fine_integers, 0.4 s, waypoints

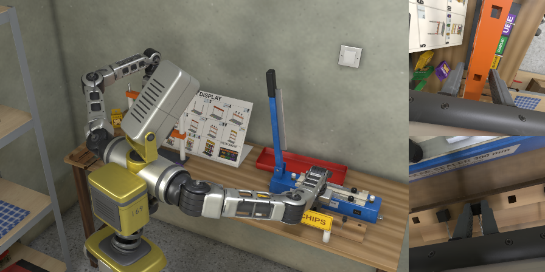R 584 -365 48, 25 6 -97, 24 -97 0, 15. L 488 423 287, 0 0 -100, -97 -23 0, 42. Base. Camera -756 -969 1294, 63 56 -54, 66 -75 0
58433,-36540,4757,-30622,-3752,-3998,1496,48764,42260,28689,-24638,19454,43,4247,0,0,0

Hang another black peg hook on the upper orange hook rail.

58460,-36447,6868,-30618,-3745,-4000,0,48683,42072,30892,-24722,19346,43,3946,3,4,-2
